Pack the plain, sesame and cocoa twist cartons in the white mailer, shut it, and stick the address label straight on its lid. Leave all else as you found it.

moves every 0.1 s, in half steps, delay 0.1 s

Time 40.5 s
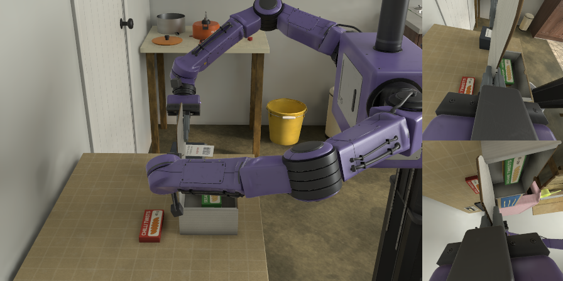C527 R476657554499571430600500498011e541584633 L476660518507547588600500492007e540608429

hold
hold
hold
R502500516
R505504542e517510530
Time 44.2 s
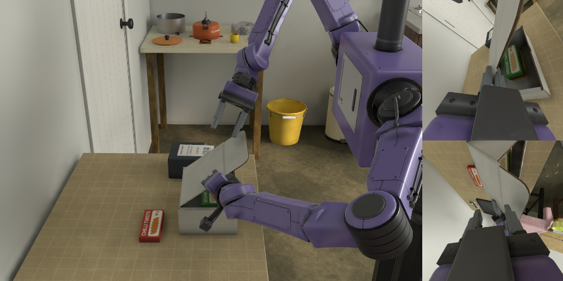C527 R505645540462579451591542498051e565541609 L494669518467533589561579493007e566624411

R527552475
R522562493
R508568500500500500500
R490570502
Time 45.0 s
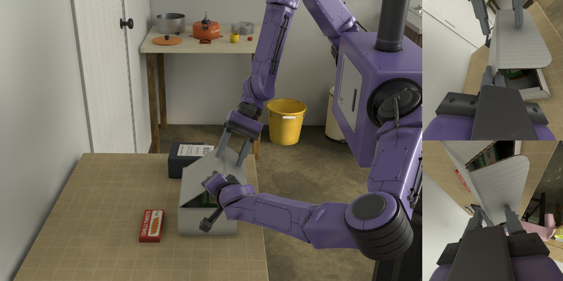C527 R506665533461579454590543498051e553549589 L494670517467533589561579493007e566624411

R468538503 L506506502502500508500
R486532502 L512516502502502520500
R502528502500500498500 L516522502501502528500e534550503
R510522502500500492500 L516526502501502530500e542560507
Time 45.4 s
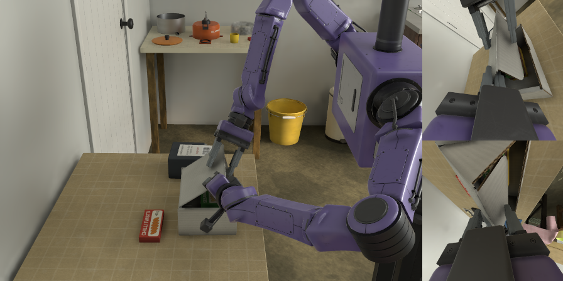C527 R501671533461580454590543498052e549554588 L495671518464529589554584494007e569628411

R510516500500500492500 L514522500501502524500
L510514500500502514500
R500502502500500498500 L506508500
hold
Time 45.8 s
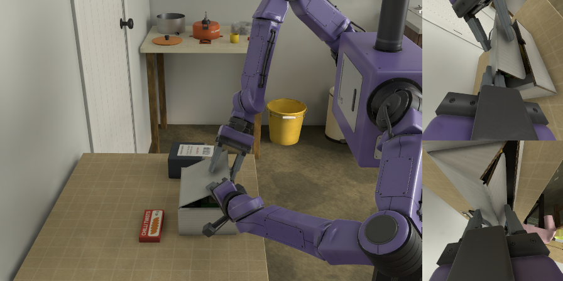C527 R503674533464581454592539498052e547555589 L496674518461524589543590494007e574634412

hold
hold
R502500500500500500508 L504504500500502500517
R506502500
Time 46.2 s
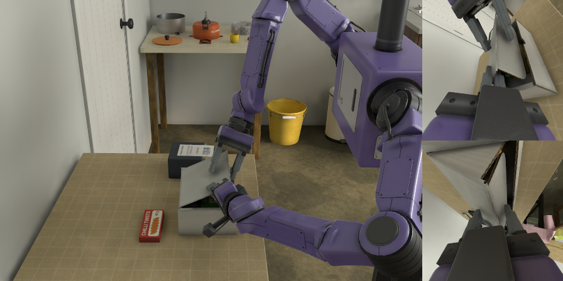C527 R503674533465581454592539498053e547555590 L497674518461524589542590494008e574634412

hold
hold
hold
L500498496
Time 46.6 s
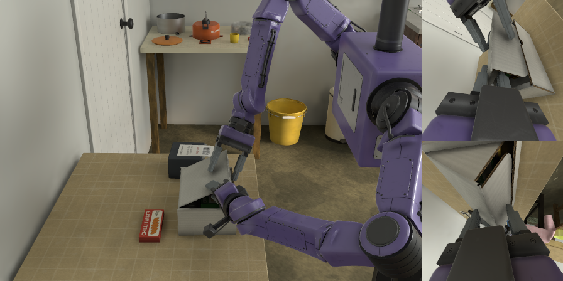C527 R503674533465581454592539498060e547555589 L497675518461524589542590494025e574635412

L505488478
L515478456
L525472435
R504502500500500498500 L528476429
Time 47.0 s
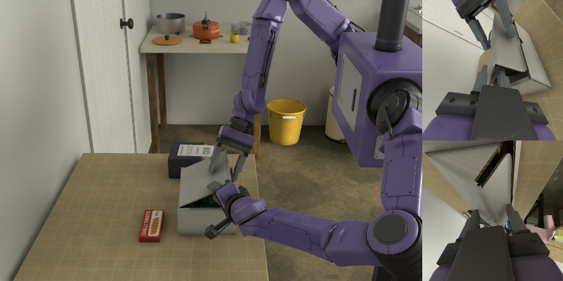C527 R503674533465581453592539498061e547555589 L499672513461524589542590494024e577632410

R508508500500500484500 L519482446494508500500
R512512500499500468500 L505488472488516502500
R514520500499500452500 L488494498480522502500
R514522502499500446500 L476498515474526501500
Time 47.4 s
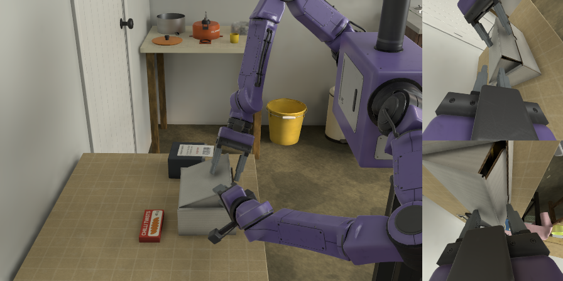C527 R505676533477586453597524498060e543559598 L501669504467529590540590485024e580624406

R512528504499500444500 L469500525468530501500
R508530502499500450500 L463500531462532503500
R506528500499500460500 L459500535456534503500
R504524500499500470500 L453498541450532503500
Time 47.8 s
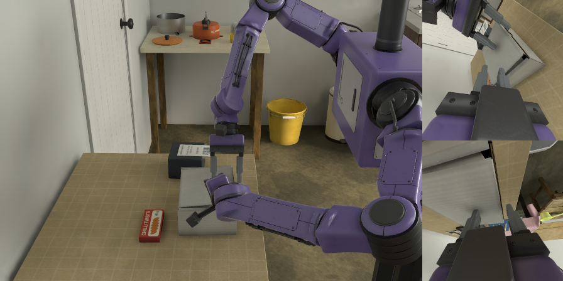C527 R507680533504588453600494498060e536573609 L495669510484548586534585459024e568624411

R502516500500500482500 L449496545442530503500
R502506500e494520510 L447492551438528503500
R502488500e502502510 L447488553434524504500
R502470504500498500500e512482514 L447486553432522504500
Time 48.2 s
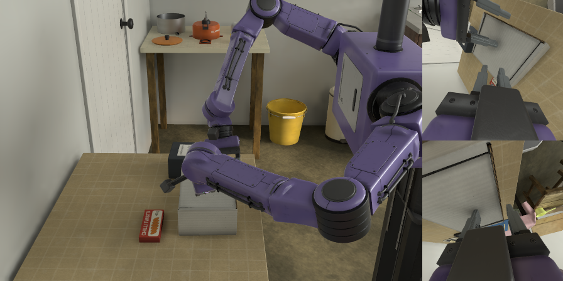C527 R507681533511587453599487498060e535576611 L487668517496572569524568431024e552621419

R497456522496498514500 L451482553432520504500
R491456544493496530500 L457480551434520506500
R486466570489496548500 L463478549436520505500
R484474586487496560500 L465478547438518505500
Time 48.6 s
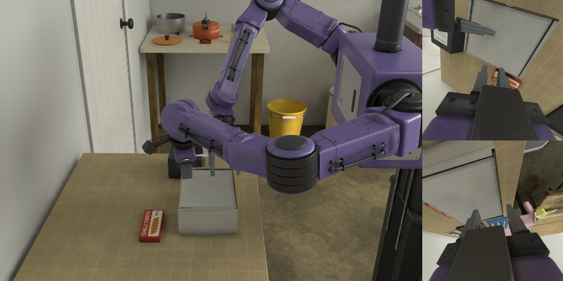C527 R506675538502587451600498499060e538571615 L479665526501594535512535407024e533610440

R482482596486496566500 L469480541444516505500
R484488598488496568500 L475482535454514505500
R486494600488498568500 L484488520472508505500
R490500600490498568500e542512569 L492492508486504502500
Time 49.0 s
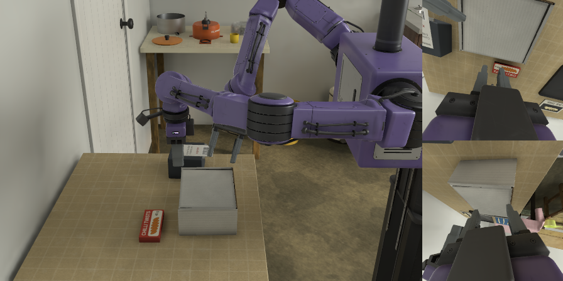C527 R502672557466574443591542500060e550565632 L473662534500600502502502400024e525597468

R494506604494500568500e536532571 L498498500
R496512606496502570500e538554583
R503516608498504572500
R506520608500506570500
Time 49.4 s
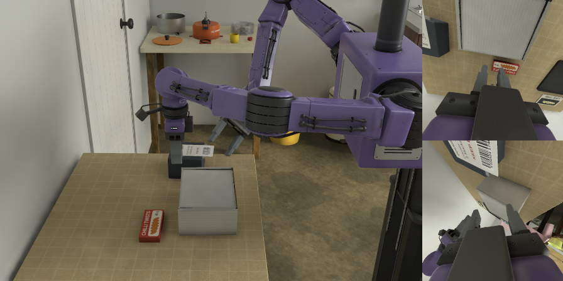C527 R502673573441555440569572498060e556570643 L473661534500600500501500400024e525597469

R510520598503506564500
R512516580503506554500
R509510548503504534500
R505504522
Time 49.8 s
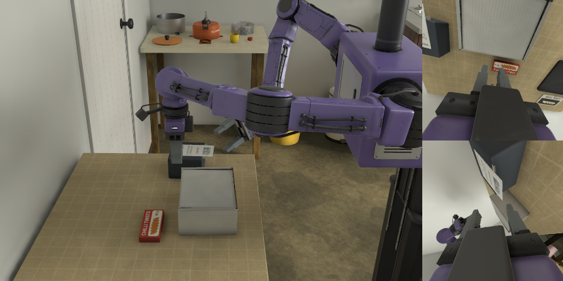C527 R503676590423530443538593497060e565586658 L473661534500600500501500400024e525597469

hold
hold
R500500500500500500500
R500500500
R498504500500500500481 L500500500500500500476
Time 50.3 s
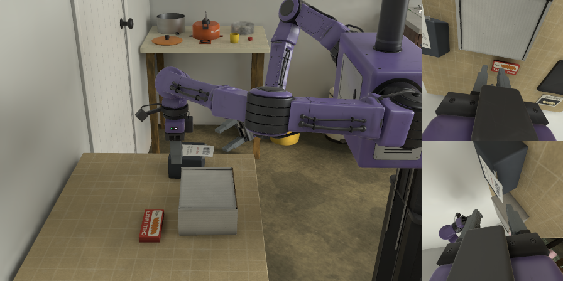C527 R504676591422527443534594498060e568589660 L473661534500600500501500400024e525597469

R490518500
R482534500
R474538501
R468532503
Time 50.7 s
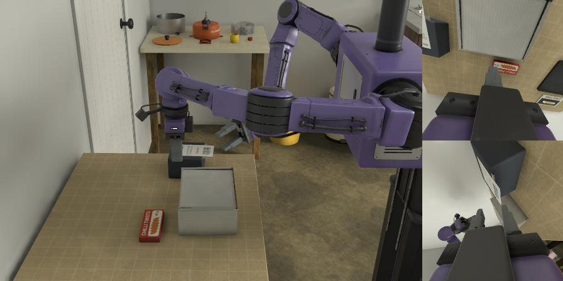C527 R502679591422527443534594498041e566592659 L473661534500600500501500400000e525597469

R466520503
R468508503
R478502501
hold
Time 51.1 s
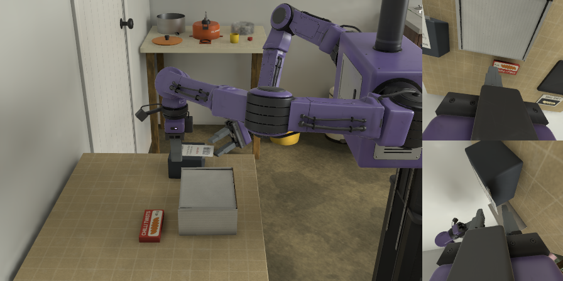C527 R497684592422527443534594497041e560595657 L473662534500600500501500400000e525597469

hold
hold
R500500500500500500460
hold
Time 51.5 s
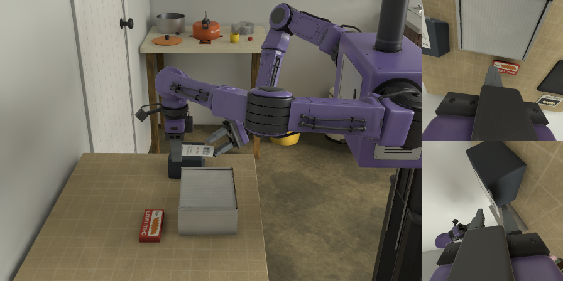C527 R495683592422527443534594498041e560594656 L473661534500600500501500400000e525597469

R500500500
hold
R502496500
R508478500
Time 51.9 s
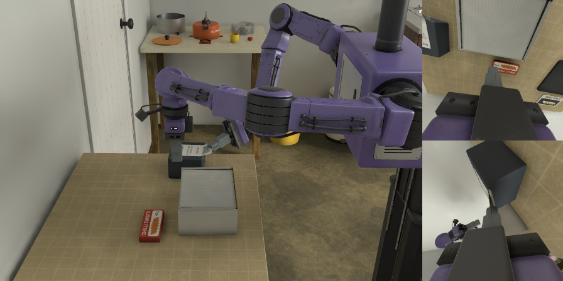C527 R495683592422527443534594498000e560594656 L473661534500600500501500400000e525597469

R516458500
R524440499
R524434495
R520440488500500502500e538462511
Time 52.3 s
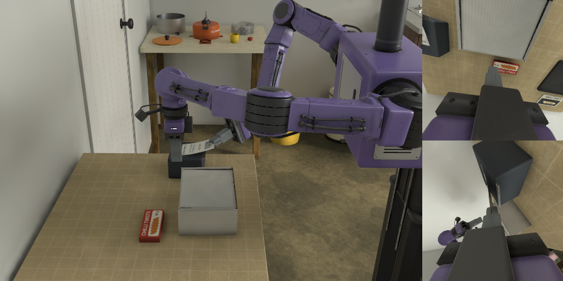C527 R497678592422527443535594498000e564590658 L473662534500600500501500400000e525597469

R515454472500498502500e524478505 L500500500
R509468438500496506500e492498496
R506478404500492508500
R505482376500492510500
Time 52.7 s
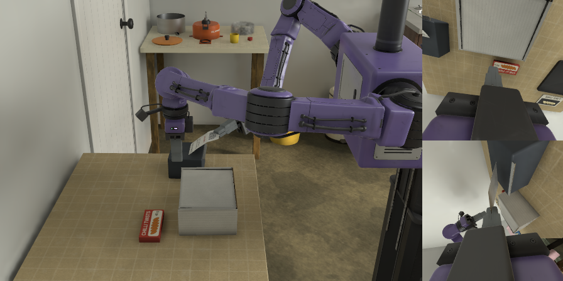C527 R500669587422526443533594498000e568585659 L473661534500600500501500400000e525597469

R507484362500492510500
R509484356500492508500
R511484354500492506500
R511482356498494504500
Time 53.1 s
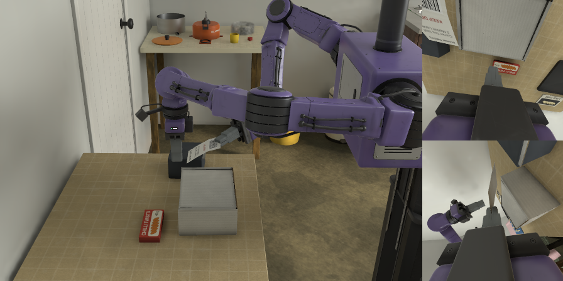C527 R501666564424522439528596500000e554589650 L473661534500600500501500400000e525597469

R509486362
R507496384
R504508414
R503510450500500500500
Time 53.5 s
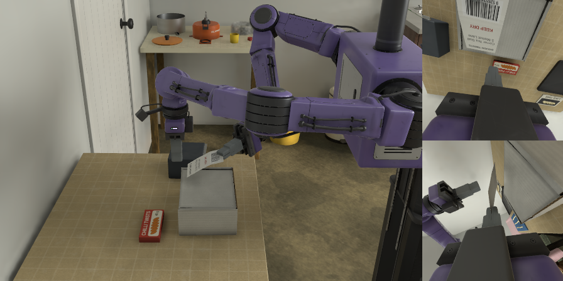C527 R502663541425520437526597500000e539592634 L473661534500600500501500400000e525597469

hold
hold
hold
hold
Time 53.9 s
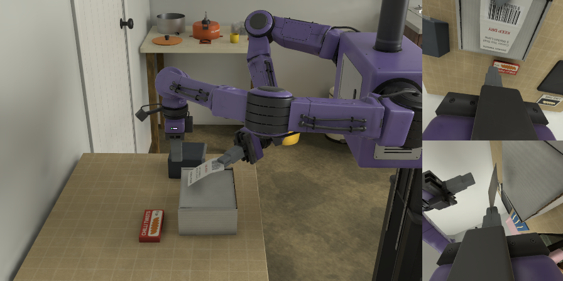C527 R503665534425520437526597500000e536595628 L473661534500600500501500400000e525597469

R500520500500500492500 L516518500
R500540500502500484500 L532538499
R504554500501500476500 L544554501
R506552500501500472500 L544560501
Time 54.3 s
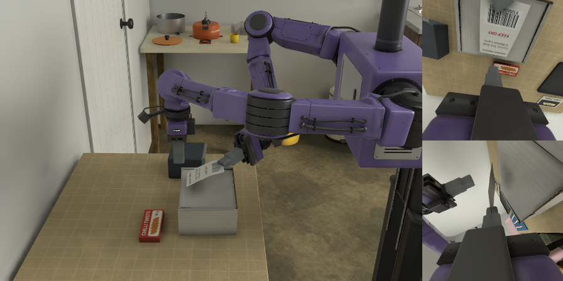C527 R503668534426523437530595500000e535595628 L475664534500600500501500400000e525598468

R510546500499500472500 L536564501
R510536500499500476500 L528564499
R508524502500500484500 L516558500
R504514500502500490500 L508550500
